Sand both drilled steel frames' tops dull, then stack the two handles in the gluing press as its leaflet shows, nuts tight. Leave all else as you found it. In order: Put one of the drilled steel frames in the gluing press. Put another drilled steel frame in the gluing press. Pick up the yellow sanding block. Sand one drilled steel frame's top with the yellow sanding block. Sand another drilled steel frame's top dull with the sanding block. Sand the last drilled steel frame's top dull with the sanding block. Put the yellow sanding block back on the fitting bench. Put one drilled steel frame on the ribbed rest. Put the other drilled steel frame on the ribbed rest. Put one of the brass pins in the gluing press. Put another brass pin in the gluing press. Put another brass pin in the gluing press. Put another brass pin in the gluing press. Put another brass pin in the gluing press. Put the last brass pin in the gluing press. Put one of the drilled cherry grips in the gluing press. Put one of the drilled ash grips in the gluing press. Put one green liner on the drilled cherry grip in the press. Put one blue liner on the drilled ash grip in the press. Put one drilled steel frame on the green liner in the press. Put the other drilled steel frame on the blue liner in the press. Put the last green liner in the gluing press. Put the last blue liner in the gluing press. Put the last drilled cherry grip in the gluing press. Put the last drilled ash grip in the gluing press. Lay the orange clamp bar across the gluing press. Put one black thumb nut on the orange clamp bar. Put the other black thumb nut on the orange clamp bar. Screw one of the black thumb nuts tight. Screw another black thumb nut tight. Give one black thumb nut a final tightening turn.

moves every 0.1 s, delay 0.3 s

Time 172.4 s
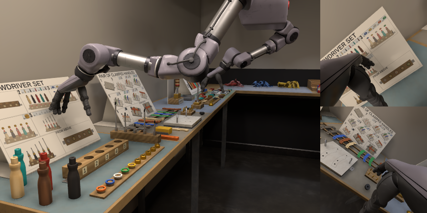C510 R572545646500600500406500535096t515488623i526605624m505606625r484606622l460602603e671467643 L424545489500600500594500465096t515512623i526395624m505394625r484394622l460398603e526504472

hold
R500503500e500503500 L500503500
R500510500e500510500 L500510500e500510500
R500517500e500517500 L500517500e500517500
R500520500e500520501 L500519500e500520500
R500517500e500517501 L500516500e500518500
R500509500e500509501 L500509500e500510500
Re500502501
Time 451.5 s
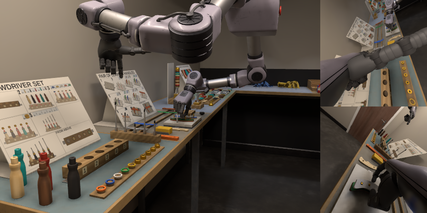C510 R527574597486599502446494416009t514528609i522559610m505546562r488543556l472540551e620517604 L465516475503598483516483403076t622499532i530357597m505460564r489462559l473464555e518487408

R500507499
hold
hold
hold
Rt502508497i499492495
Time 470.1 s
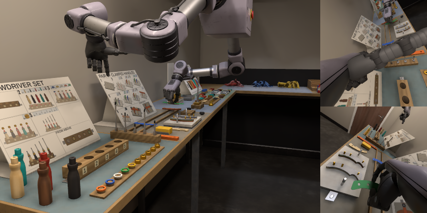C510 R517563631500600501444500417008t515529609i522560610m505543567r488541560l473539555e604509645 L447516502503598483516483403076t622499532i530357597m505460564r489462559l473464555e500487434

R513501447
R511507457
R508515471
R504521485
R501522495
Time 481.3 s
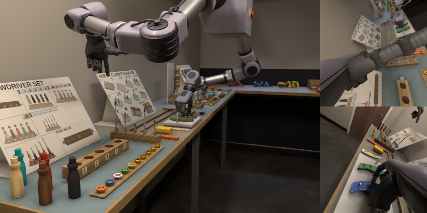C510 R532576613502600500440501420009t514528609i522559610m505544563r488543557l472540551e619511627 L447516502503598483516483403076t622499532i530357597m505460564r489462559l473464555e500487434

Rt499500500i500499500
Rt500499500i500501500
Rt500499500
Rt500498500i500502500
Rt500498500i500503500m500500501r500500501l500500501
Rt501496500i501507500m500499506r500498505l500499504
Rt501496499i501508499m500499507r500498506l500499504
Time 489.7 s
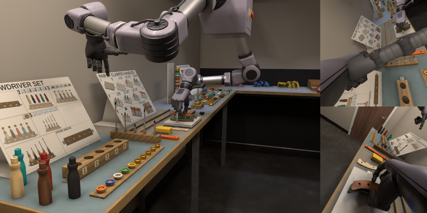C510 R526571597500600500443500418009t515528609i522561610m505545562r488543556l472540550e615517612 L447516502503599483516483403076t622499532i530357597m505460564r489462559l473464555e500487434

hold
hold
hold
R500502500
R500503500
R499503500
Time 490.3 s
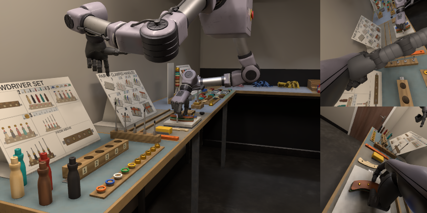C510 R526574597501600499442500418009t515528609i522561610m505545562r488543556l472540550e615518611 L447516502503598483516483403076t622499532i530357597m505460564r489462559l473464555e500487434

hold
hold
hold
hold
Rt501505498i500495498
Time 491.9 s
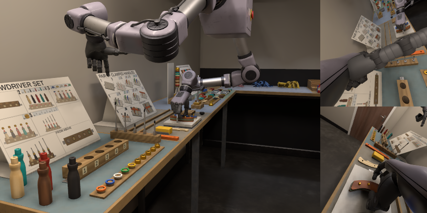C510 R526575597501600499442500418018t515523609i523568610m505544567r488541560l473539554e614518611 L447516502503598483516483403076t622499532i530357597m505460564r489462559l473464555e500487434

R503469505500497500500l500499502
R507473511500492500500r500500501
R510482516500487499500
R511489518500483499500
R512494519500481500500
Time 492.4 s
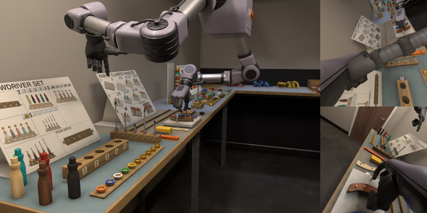C510 R527565599501600499445500417017t515524609i523569610m505544574r489540565l473538559e615517615 L447516502503599483516483403076t622499532i530357597m505460564r489462559l473464555e500487434

R514497520500481500500
R514497522500481500500
R513497522500481500500
R514497522500481500500
R514497521500481499500
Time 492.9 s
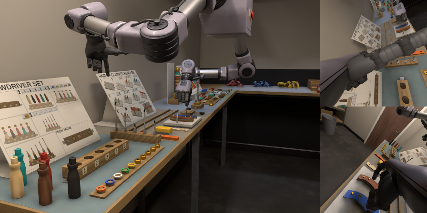C510 R533561609501600500473500404017t515524609i523569610m505544574r489540566l473537559e614513630 L447516502503599483516483403076t622499532i530357597m505460564r489462559l473464555e500487434

R512497519500483499500
R509498514500488500500
R506499509501492500500
R503500504
hold
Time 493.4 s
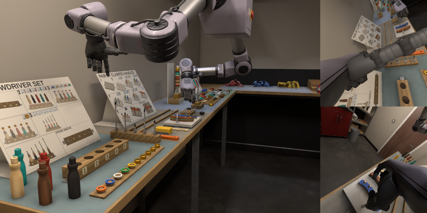C510 R539559619501600500505500400017t515524609i523569610m505544574r489540566l473537559e612509640 L447516502503599483516483403076t622499532i530357597m505460564r489462559l473464555e500487434

hold
hold
B499502502
B496506509
B492513520
B488519531
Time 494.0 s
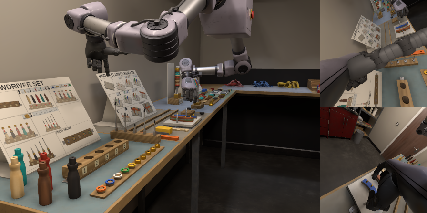C510 R541559621501600501509500400017t515524609i523569610m505544574r489540566l473537559e612508642 L447516502503598483516483403076t622499532i530357597m505460564r489462559l473464555e500487434

B484526542
B480531551
B476537560
B473541567
B471545572
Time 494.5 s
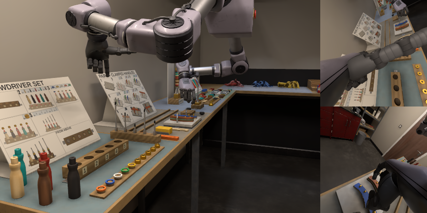C510 R536559610501600501517501401017t515524609i523569610m505544574r489540566l473537559e605508637 L453516484504599483524483404076t622499532i530357597m505460564r489462559l473464555e511487421

B468548579
B466550583
B466550583
B465550584
B466550583
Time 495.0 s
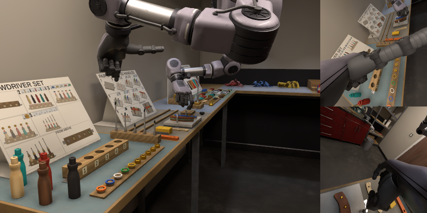C510 R528559576501600501541501409017t515524609i523569610m505544574r489540566l473537559e589508619 L478516433508599485546483413076t622499532i530357597m505460564r489462559l473464555e550487386

B466549582
B469546576
B471544572
B474540565
B477535558
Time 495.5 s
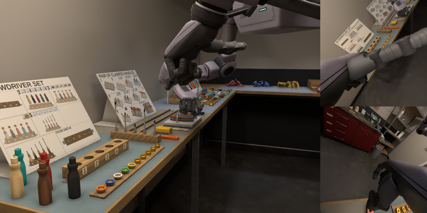C510 R530559533500600501566500425017t515524609i523569610m505544574r489540566l473537559e575508592 L524516382512599488570483430076t622499532i530357597m505460564r489462559l473464555e607487358

B480531550
B484525541
B489518529
B493511519
hold
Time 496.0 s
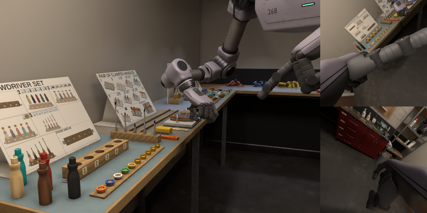C510 R540559502500600501581501441017t515524609i523569610m505544574r489540566l473537559e571508570 L569516353515599491584483448076t622499532i530357597m505460564r489462559l473464555e655487349

hold
hold
hold
hold
hold
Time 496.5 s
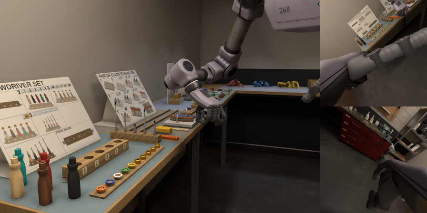C510 R544559494500600501584501446017t515524609i523569610m505544574r489540566l473537559e570508564 L581516348515599492587483453076t622499532i530357597m505460564r489462559l473464555e667487349

R498500505500496500500
R496500511500492500500
R494500517500487500500
R493500522500483500500
R492500524500481500500
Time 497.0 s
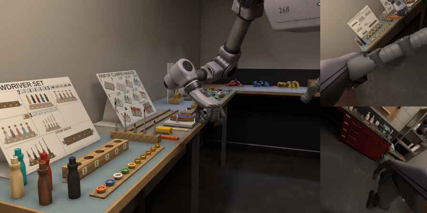C510 R544559495500600501585500448017t515524609i523569610m505544574r489540566l473537559e570507564 L581516348515598492587483453076t622499532i530357597m505460564r489462559l473464555e667487349

R491500526500480500500
R492500525500481500500
R491500525501481500500
R491500525501481500500
R491500525501480500500
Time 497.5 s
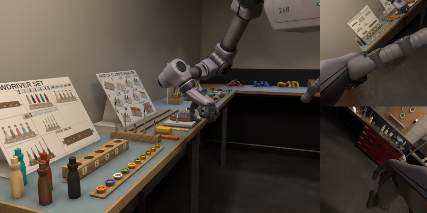C510 R540559506500600500597500475017t515524609i523569610m505544574r489540566l473537559e565504567 L581516348515599492587483453076t622499532i530357597m505460564r489462559l473464555e667487349

R492500526500480500500
R492500525500480500500
R492500525501481500500
R492500524501481500500
R491500525501481500500
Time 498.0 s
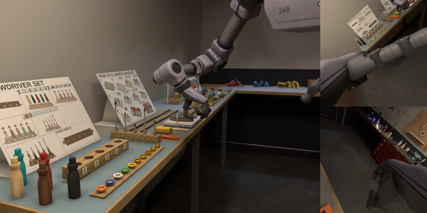C510 R535559519500600500600500510017t515524609i523569610m505544574r489540566l473537559e561499570 L581516348515599492587483453076t622499532i530357597m505460564r489462559l473464555e667487349

R491500525500481500500
R492500525500481500500
R492500525500481500500
R492500525501481500500
R491500526500480500500
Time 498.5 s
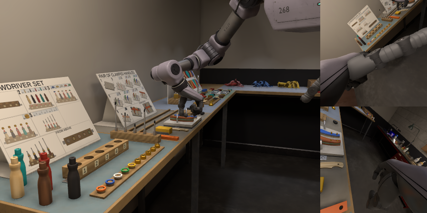C510 R530559532500600500590500543017t515524609i523569610m505544574r489540566l473537559e558493575 L581516348515599492587483453076t622499532i530357597m505460564r489462559l473464555e667487349

R492500525500480500500
R492499525500481500500
R492499524500481500500
R491500525500481501500
R491500525500481501500
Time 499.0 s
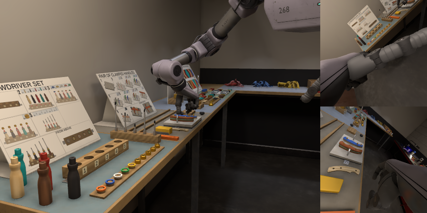C510 R526559545500600500569500572017t515524609i523569610m505544574r489540566l473537559e555482581 L581516348515599492587483453076t622499532i530357597m505460564r489462559l473464555e667487349

R492500526500480500500
R492499526500480500500
R492499525500481500500
R491500524500481500500
R492502523500482500500
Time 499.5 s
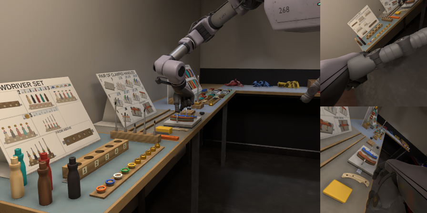C510 R521559558500600500541500591017t515524609i523569610m505544574r489540566l473537559e549466586 L581516348515599492587483453076t622499532i530357597m505460564r489462559l473464555e667487349

R493508519500484499500
R494515514500488499500
R499526510500494500500
R499531504
R500534499
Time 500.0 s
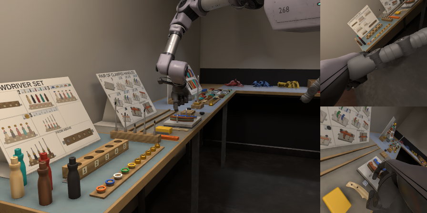C510 R516560570499600500508500600017t515524609i523569610m505544574r489540566l473537559e533445581 L580516348515599492587483453076t622499532i530357597m505460564r489462559l473464555e667487349

R500530498
R500518499
hold
hold
hold
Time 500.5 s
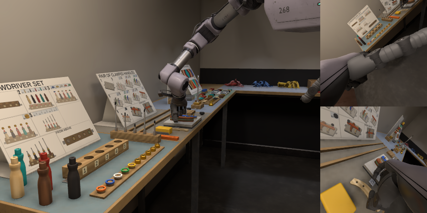C510 R516575573500600500503500600017t515524609i523569610m505544574r489540566l473537559e556470587 L581516348515598492587483453076t622499532i530357597m505460564r489462559l473464555e667487349

R501509499
R501517500
R501519499
R500513500
R500507500
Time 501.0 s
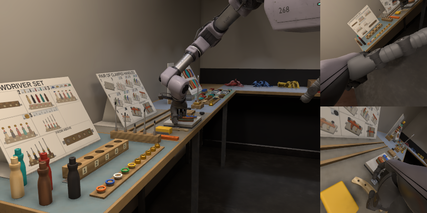C510 R516578572500600500503500600017t515524609i523569610m505544574r489540566l473537559e558474587 L581516348515599492587483453076t622499532i530357597m505460564r489462559l473464555e667487349

hold
hold
hold
R500500500t500503500i499496500
Rt500505500i499494500
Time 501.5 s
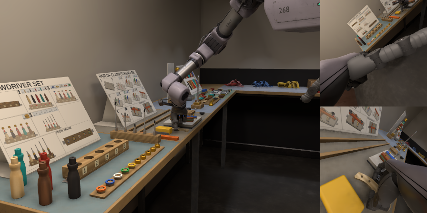C510 R516584572500600500503500600017t515524609i523569610m505544574r489540566l473537559e562482584 L581516348515598492587483453076t622499532i530357597m505460564r489462559l473464555e667487349

hold
Ri499494499
Rt500497500i500498499
Rt501500499i500496498m500500499r500500499l500500499
Rt501505497i500495497m500500497r500500497l500500498
Rt501508497i500493496l500500497
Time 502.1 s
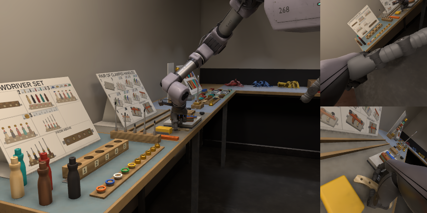C510 R516584572500600500503500600011t515528609i522563610m505544574r489540566l473537559e562482584 L581516348515599492587483453076t622499532i530357597m505460564r489462559l473464555e667487349

Rt501505498i500495498m500500497r500500497
Rt501508498i499492497m500500497r500500497l500500498
R500492500m500500497l500500498
R500478500t501509497m500500497r500500497l500500498
R497464501m500500497l500500498
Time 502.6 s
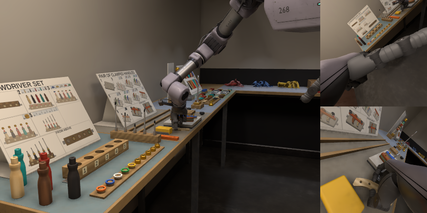C510 R516584572499600500503500600010t515527608i522561609m505544571r489540563l473537557e562482584 L581516348515598492587483453076t622499532i530357597m505460564r489462559l473464555e667487349

R495456501i499492496m500500497r500501497l500501498
R494458500500502499500
R494471499500508499500m500500497r500501498l500501498
R494486498500515499500
R496494499500518499500t503509497m500501498r500501498l500501499
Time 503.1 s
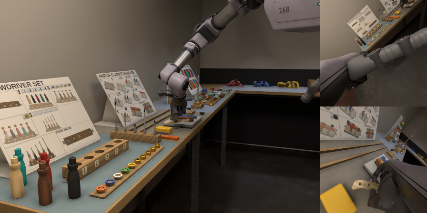C510 R515571573499600500503500600009t514528608i522560609m505544566r488541559l473538554e552465588 L581516348515599492587483453076t622499532i530357597m505460564r489462559l473464555e667487349

R496496499499518499500
R495496500500519500500
R495496500500519500500r500501500l500501499
R495497500500518500500
R495498500500518500500
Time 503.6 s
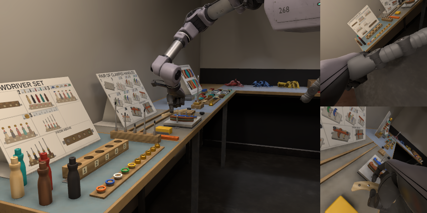C510 R513563572500600500526500596010t514528609i522560610m505545563r488542556l472539552e543456586 L581516348515599492587483453076t622499532i530357597m505460564r489462559l473464555e667487349

R494498499500519500500
R494498499500519500500
R494498500500519500500
R494499500500518500500
R494499500500518500500
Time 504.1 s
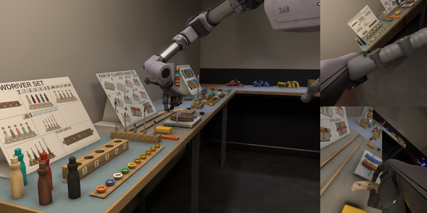C510 R510561572500600500557500582010t514528609i522560610m505545563r488543556l472540551e546463586 L581516348515598492587483453076t622499532i530357597m505460564r489462559l473464555e667487349

R493499500500519500500
R493498500500519500500
R493498499500518500500
R494499499500518501500
R494499499500519501500
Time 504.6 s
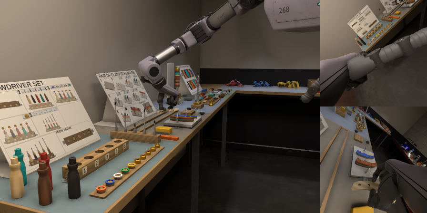C510 R507560572500600500581500559010t514528609i522560610m505545563r488543556l472540551e546470584 L581516348515598492587483453076t622499532i530357597m505460564r489462559l473464555e667487349

R493499500500519500500
R493499500500518500500
R493499500500518500500
R494499500500518500500
R494499499500517500500
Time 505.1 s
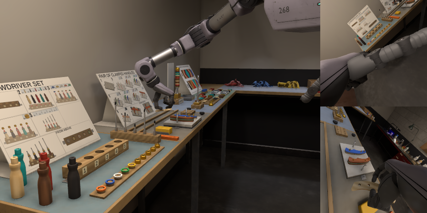C510 R503559571500600500596500528010t514528609i522560610m505545563r488543556l472540551e545474581 L581516348515599492587483453076t622499532i530357597m505460564r489462559l473464555e667487349

R495499500500514500500
R496499500500511500500
R498499500500507500500
hold
hold
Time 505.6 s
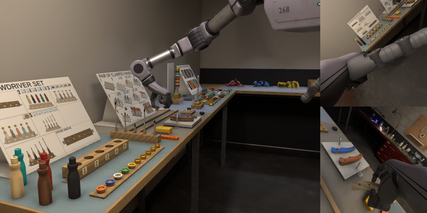C510 R500559571500600500600500498010t514528609i522560610m505545563r488543556l472540551e544477579 L581516348515599492587483453076t622499532i530357597m505460564r489462559l473464555e667487349

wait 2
B500500497
B500500487
B500501471
B501501455
B501502441
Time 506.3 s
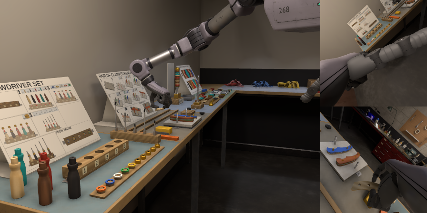C510 R500558571500600500600500492010t514528609i522560610m505545563r488543556l472540551e543477579 L581516348515599492586483453076t622499532i530357597m505460564r489462559l473464555e667487348

B501502432
Rt504509497 B500502430
B500502430
B500502437
B501502447
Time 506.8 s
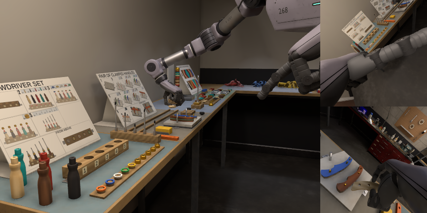C510 R519558589500600500597500476010t514528609i522560610m505545563r488543556l472540551e563477589 L561516356514598490577483439076t622499532i530357597m505460564r489462559l473464555e646487342

B501501462
B500500478
hold
hold
hold
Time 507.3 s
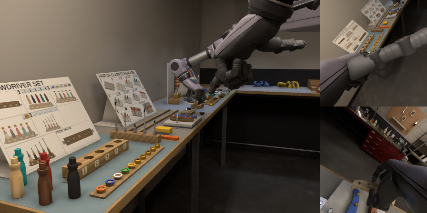C510 R546558607500600499590500456010t516527609i522560610m505545563r488543556l472540551e589477598 L539516370512598487563483424076t622499532i530357597m505460564r489462559l473464555e619487338

hold
hold
R498500500500504500500
R497500501500509500500
R495500502500514500500t501509496
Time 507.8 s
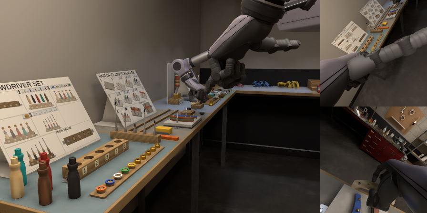C510 R548558608500600500589500455010t516527609i522560610m505545563r488543556l472540551e591477598 L538516371511598487562483424076t622499532i530357597m505460564r489462559l473464555e618487339

R494500502500518500500
R493500502500520500500
R494500502500520500500
R494500503500519500500
R493500503500519500500
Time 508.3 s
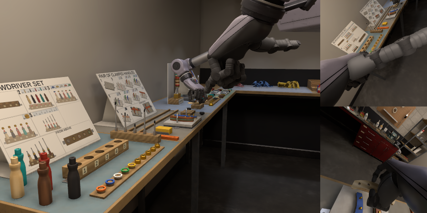C510 R546558608500600500579500439010t516527609i522560610m505545563r488543556l472540551e590478597 L538516371511599487562483424076t622499532i530357597m505460564r489462559l473464555e618487338

R493500502500520500500
R494500502500520500500
R494500502501519500500
R493500503501520501500
R493500503500520501500
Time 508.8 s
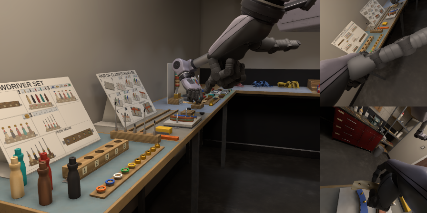C510 R542558609500600499553499415010t515527609i522560610m505545563r488543556l472540551e589480597 L538516371511599487562483424076t622499532i530357597m505460564r489462559l473464555e618487338

R494500503500519500500
R493500502500519500500
R493500502500520500500
R494500502500520501500
R494501502500519501500
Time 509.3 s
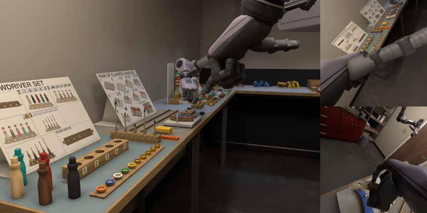C510 R539558611500600500521500402010t515527609i522560610m505545563r488543556l472540551e590479597 L538516371511599487562483424076t622499532i530357597m505460564r489462559l473464555e618487338

R495501502500519500500
R495502501500519500500
R495502501500520500500
R495502502500520501500
R496502502500519501500
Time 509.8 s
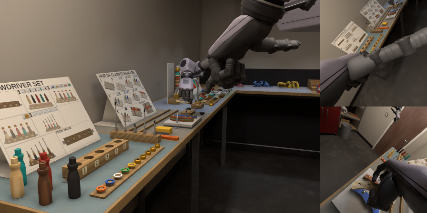C510 R536559612500600500486500401010t515527609i522560610m505545563r488543556l472540551e594477599 L538516371511599487562483424076t622499532i530357597m505460564r489462559l473464555e618487338

R497505502500517500500
R495513502500511500500
R494521502
R495526501
R498524500
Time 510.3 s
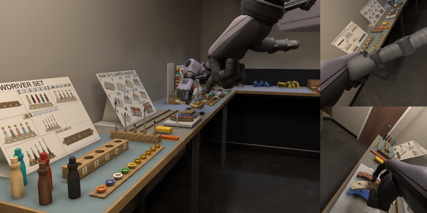C510 R534560612501600500453500412010t515527609i522560610m505545563r488543556l472540551e600473601 L538516371511599487562483424076t622499532i530357597m505460564r489462559l473464555e618487338

R500515500
R500506499
hold
hold
hold
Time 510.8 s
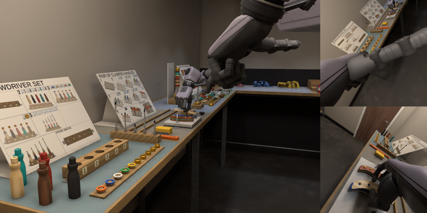C510 R532571613500600499450500414010t515527609i522560610m505545563r488543556l472540551e595486594 L538516371511598487562483424076t622499532i530357597m505460564r489462559l473464555e618487339

hold
R500501500500502498500
R500502499499503495500
R500504499
R500505499500501498500
R501506499
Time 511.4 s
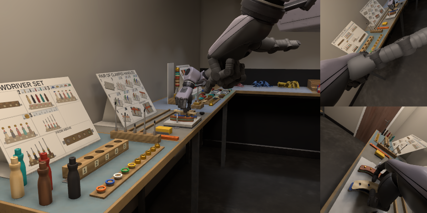C510 R532571613501600500449501414010t515528609i522560610m505545563r488543556l472540551e595486594 L538516371511599487562483424076t622499532i530357597m505460564r489462559l473464555e618487339

R501505500
R500503500
hold
hold
hold
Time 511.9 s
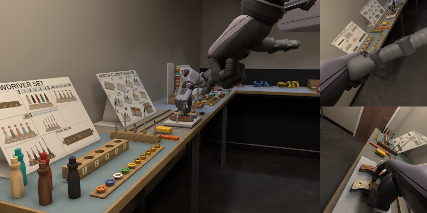C510 R533573612505600499447502415010t515528609i522560610m505545563r488543556l472540551e593488592 L538516371511598487562483424076t622499532i530357597m505460564r489462559l473464555e618487339

hold
R500502501
R500504501
R500503500
hold
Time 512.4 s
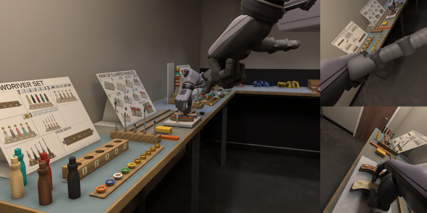C510 R532573612505600499447502415010t515528609i522560610m505545563r488543556l472540551e593488592 L538516371511599487562483424076t622499532i530357597m505460564r489462559l473464555e618487339

hold
hold
hold
Rt501505498i500496498
Rt499500500i500499500
